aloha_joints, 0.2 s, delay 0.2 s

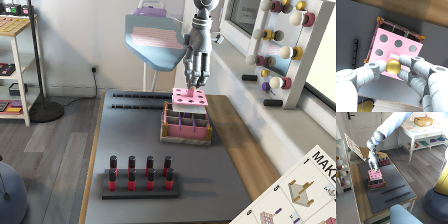R joints -29 144 -44 91 -3 45 -112, 538 -901 973, -1 1 -100, -56 -83 0, 21, tips 0 -22 177, 15 22 178, -15 21 178. Torso joints 608. Base. Camera -219 -1343 1337, 71 49 -50, 61 -78 11
[-0.503, 2.521, -0.774, 1.588, -0.047, 0.780, -1.959, 0.14, 0.000, -0.022, 0.177, 0.015, 0.022, 0.178, -0.015, 0.021, 0.178, 0.608, 0.000, 0.000, 0.000]

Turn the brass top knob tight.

[-0.429, 2.451, -0.689, 1.582, -0.256, 0.766, -1.465, 0.03, 0.000, -0.010, 0.172, 0.015, 0.013, 0.176, -0.015, 0.013, 0.175, 0.608, 0.000, 0.000, 0.000]
